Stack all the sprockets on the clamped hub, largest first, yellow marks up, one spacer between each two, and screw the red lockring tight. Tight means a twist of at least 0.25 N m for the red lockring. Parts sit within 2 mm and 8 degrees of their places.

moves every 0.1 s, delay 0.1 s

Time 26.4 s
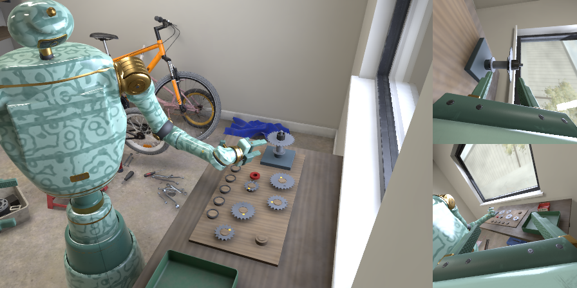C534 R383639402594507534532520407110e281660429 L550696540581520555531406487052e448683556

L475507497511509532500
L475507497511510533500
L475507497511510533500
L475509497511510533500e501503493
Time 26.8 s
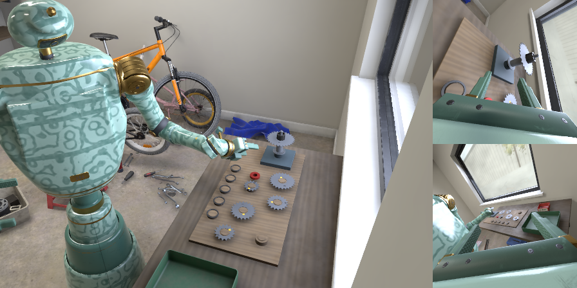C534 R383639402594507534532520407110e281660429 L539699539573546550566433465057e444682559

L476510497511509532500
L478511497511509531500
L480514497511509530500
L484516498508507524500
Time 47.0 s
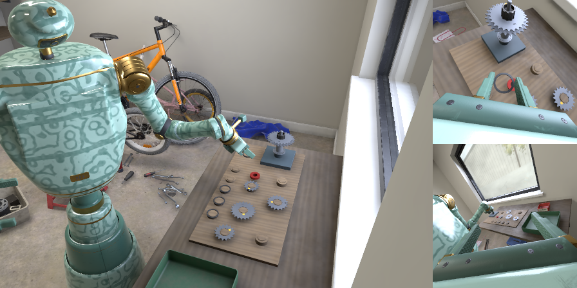C534 R383639402594507534532520407110e281660429 L540695533561573531546500411043e452682556

L550470533500493500500
L550473533500493499500
L546481531501494499500
L540490527501495499500
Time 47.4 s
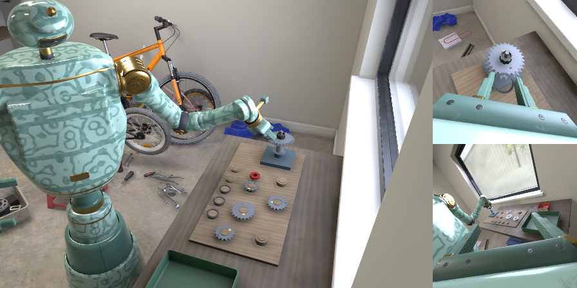C534 R383639402594507534532520407110e281660429 L564682549557574537555500417043e474671555

L526502518
L512511509500499499500
L503513504
L500509501
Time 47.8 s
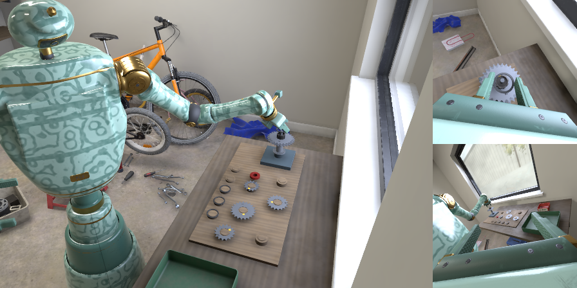C534 R383639402594507534532520407110e281660429 L574683555555573539558500419043e478667557

L500506500
L500504500
hold
hold
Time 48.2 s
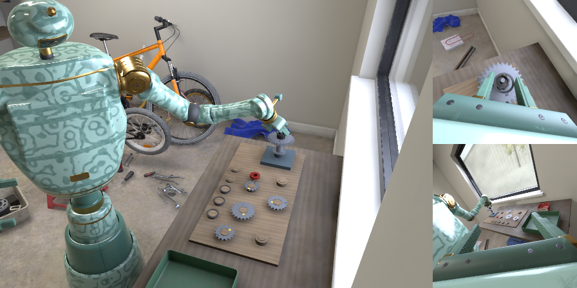C534 R383639402594507534532520407110e281660429 L574685555556573539558500419043e478667558

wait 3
L500500501
L500501503501500502500
L501501504
L501501502
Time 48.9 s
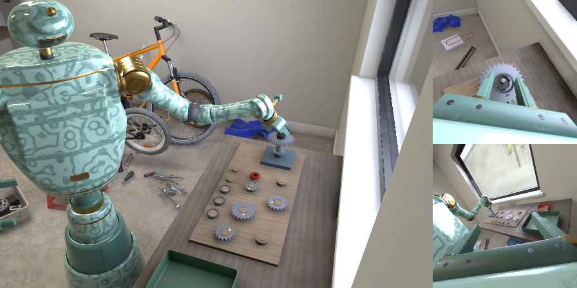C534 R383639402594507534532520407110e281660429 L574686555555574540558501419043e478667558

L500502501
L499503501
L499504501
L500504500500500501500
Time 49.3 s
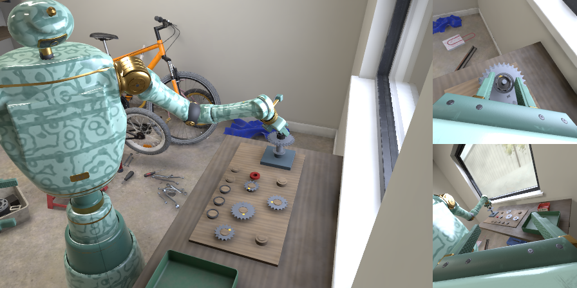C534 R383639402594507534532520407110e281660429 L574687556554574540558502419043e478667558

L500505500
L500506500
L499505500
L499505500
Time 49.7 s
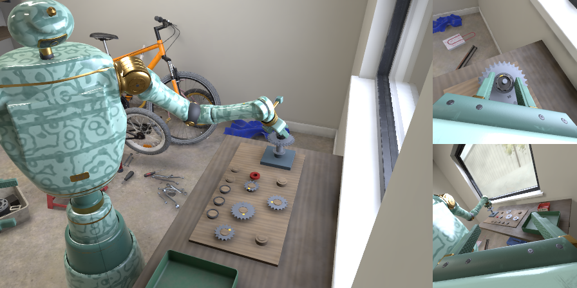C534 R383639402594507534532520407110e281660429 L574689556554574540558502419043e478667558

L499505500
L499504500500500500500
hold
hold
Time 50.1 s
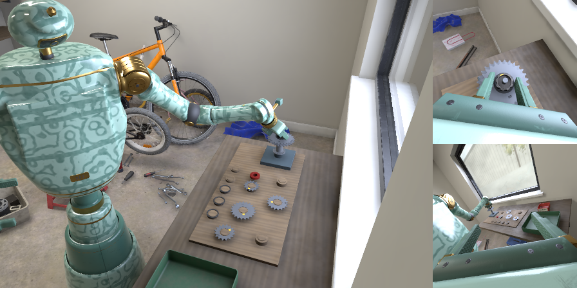C534 R383639402594507534532520407110e281660429 L574691556554574540558502419043e477667558

L500500500500500500510
L500500500500500500509
hold
L500500500
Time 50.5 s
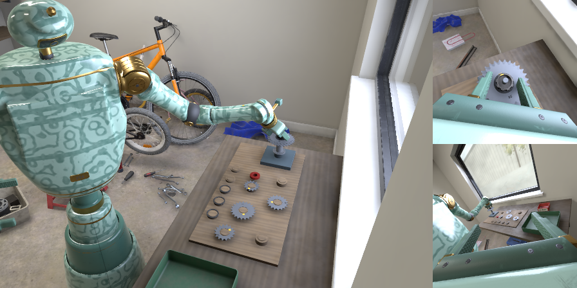C534 R383639402594507534532520407110e281660429 L574691556554574540558502419052e477667558

L499499500
L496495498
L492489493500500500540
L485484481500504500540
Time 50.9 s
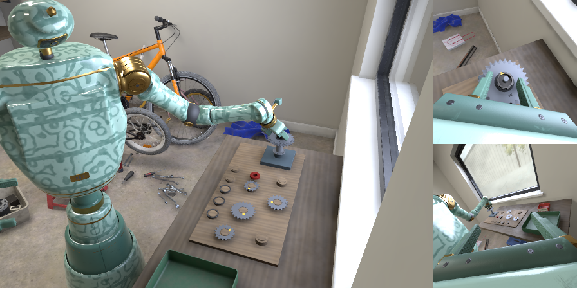C534 R383639402594507534532520407110e281660429 L572689555554574540558502418055e477668558

L477483468500509501540
L473493456499519502517
L474505446498529502500
L474513442498535502500
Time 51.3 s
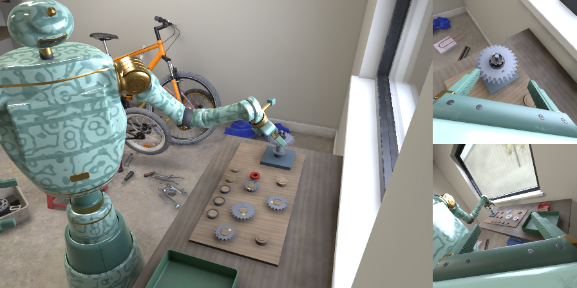C534 R383639402594507534532520407110e281660429 L563685540560575528541502409104e472672557

L473516441498536502500e481501516
L473516440498536503500e486499514
L472515439499536503500e493495513
L472515439499537503500e499493511
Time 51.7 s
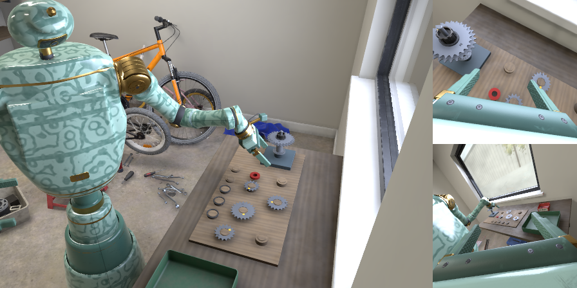C534 R383639402594507534532520407110e281660429 L551691515564576495490502401104e464673564

L472515440499537503500e505492508
L472515440499536503500e511492504
L471516440499536503500e516492499
L472519443499535503500e519493494
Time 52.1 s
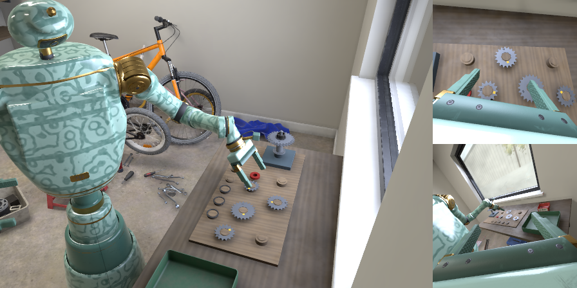C534 R383639402594507534532520407110e281660429 L539698490551579465442502419104e466670566

L474521448499533502500e519494490
L482521465500523502500e512498490
L490520482500513501500
L496514494
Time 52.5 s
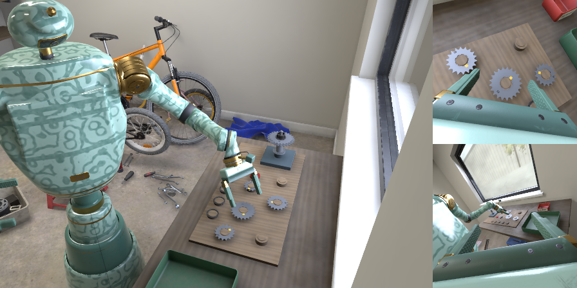C534 R383639402594507534532520407110e281660429 L529706472532580450415501447104e473668562

L498508499499502500500
L500503500
hold
hold
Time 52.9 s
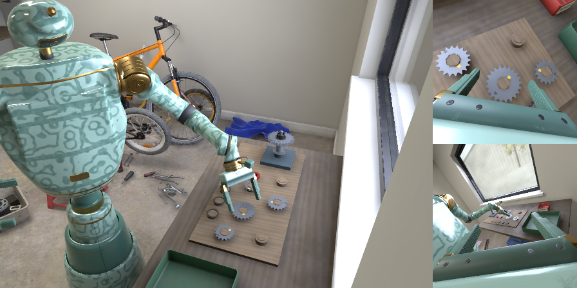C534 R383639402594507534532520407110e281660429 L529710471531580448414500450104e473669562

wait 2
L499503500
L498506499499500500500
L498511499498500499500e497501502
L498515500e500498504
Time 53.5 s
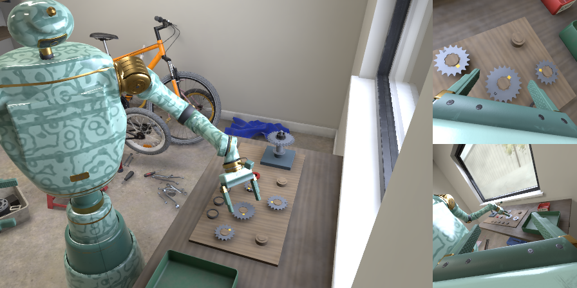C534 R383639402594507534532520407110e281660429 L528711471531579447414500450104e472669561

L499513501499499499500e503495504
L500508500e504495503
L500504500
L499502500500500500473
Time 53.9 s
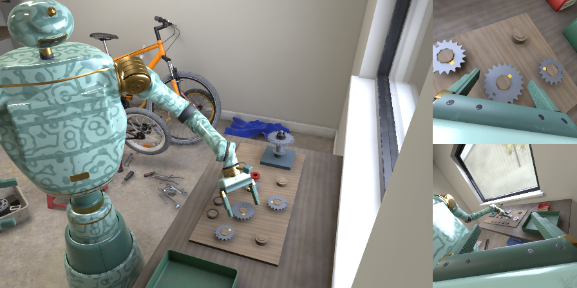C534 R383639402594507534532520407110e281660429 L528716471532578446414500449104e473668563

hold
L500499501
hold
hold
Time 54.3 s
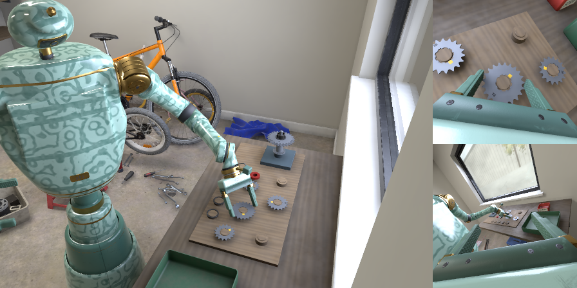C534 R383639402594507534532520407110e281660429 L528717471532578446414500449087e473668563

Le504496502
L500498500
L500492500e510489505
L501484501500498500500e509488506
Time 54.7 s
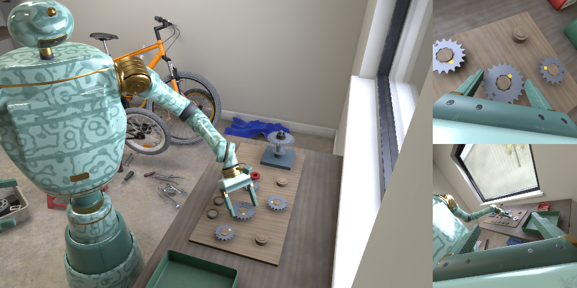C534 R383639402594507534532520407110e281660429 L528716471532578446414500449087e474667563

L504476507500490500500e501495505
L509470515501480500500e492504503
L514473526501471499500e487510500
L519480534501466499500e484514497
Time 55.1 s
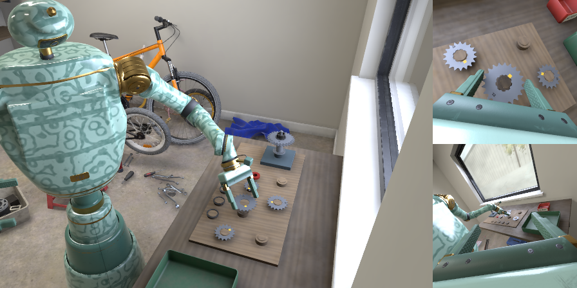C534 R383639402594507534532520407110e281660429 L530707474539578451422500437087e475665566

L521485539501464500500e485516492
L521485539501464500500e489516487
L520485539501464499500e493516483
L519485539501464499500e497515478
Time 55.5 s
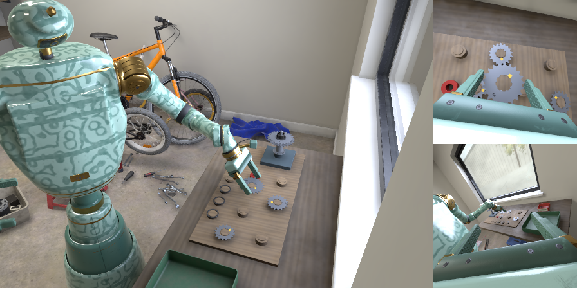C534 R383639402594507534532520407110e281660429 L540699491558579480468499405087e468672561

L519485540502464500500e500514473
L519485540501464500500e501517463
L519486539501464500500e504516458
L518486538501464500500e509510457
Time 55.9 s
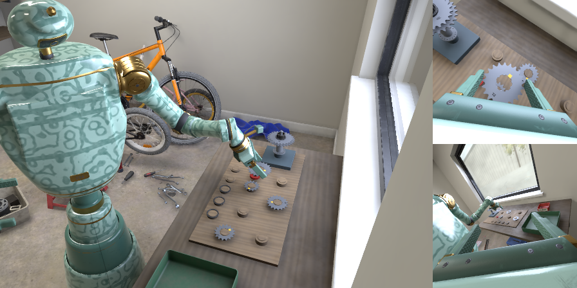C534 R383639402594507534532520407110e281661429 L548693508560579511519499402087e468678548

L518485538502464500500
L517485538501464500500
L517485539501464500500
L517485538501465500500
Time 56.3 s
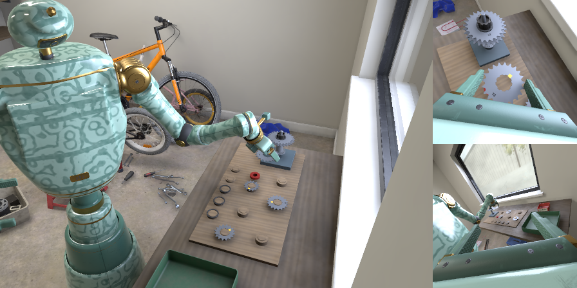C534 R383639402594507534532520407110e281660429 L555688523548579537561499421087e473679535

L517485538501465500500
L517486538501464500500
L517488538501464500500
L518490537501465499500
